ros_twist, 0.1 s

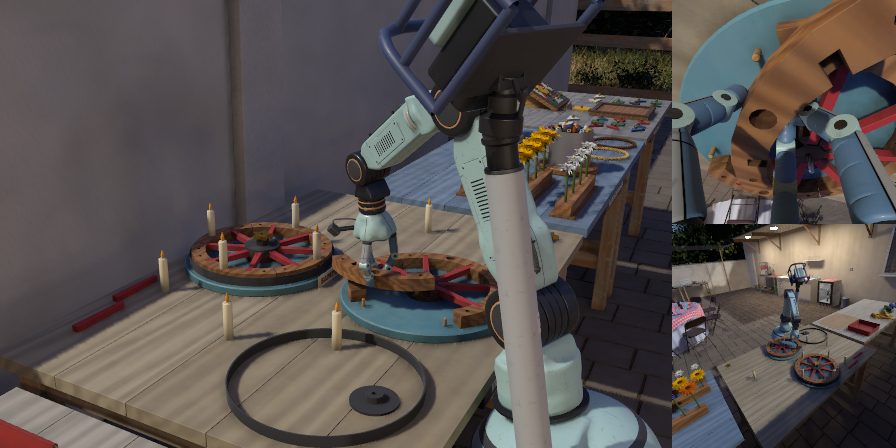R 355 -205 94, -9 -8 -99, 3 -100 8, 22, tips 0 -42 147, 6 5 146, -5 5 146. Base. Camera -299 1152 753, 46 -82 -34, -87 -49 1

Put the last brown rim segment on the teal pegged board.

twist: {linear: {x: -0.039, y: 0.024, z: -0.015}, angular: {x: 0.00, y: 0.00, z: 0.00}}
gripper: {position: 0.019}
thumb: {thumb_x: 0.000, thumb_y: 0.000, thumb_z: 0.000}
index: {index_x: 0.000, index_y: 0.000, index_z: 0.000}
middle: {middle_x: 0.000, middle_y: 0.000, middle_z: 0.000}
cmd_vel: {linear: {x: 0.000, y: 0.000}, angular: {z: 0.00}}
